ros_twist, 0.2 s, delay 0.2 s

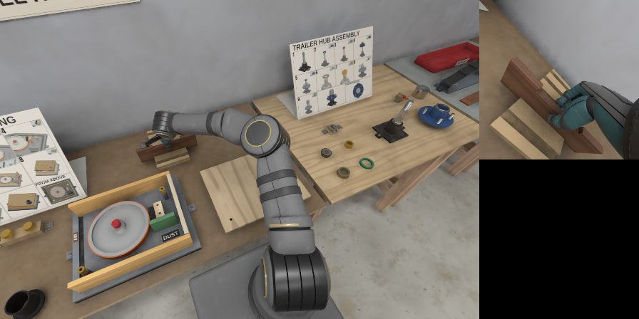R 646 127 851, 0 0 -100, 100 0 0, 8, tips 13 29 104, 18 49 105, 4 49 105. Base. Camera 10 127 1483, 57 -26 -78, -41 -91 0

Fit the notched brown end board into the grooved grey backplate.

twist: {linear: {x: -0.014, y: 0.022, z: 0.114}, angular: {x: 0.01, y: 0.04, z: 0.18}}
gripper: {position: 0.000}
thumb: {thumb_x: 0.000, thumb_y: 0.000, thumb_z: 0.000}
index: {index_x: 0.000, index_y: 0.000, index_z: 0.000}
middle: {middle_x: 0.000, middle_y: 0.000, middle_z: 0.000}
cmd_vel: {linear: {x: 0.000, y: 0.000}, angular: {z: 0.00}}
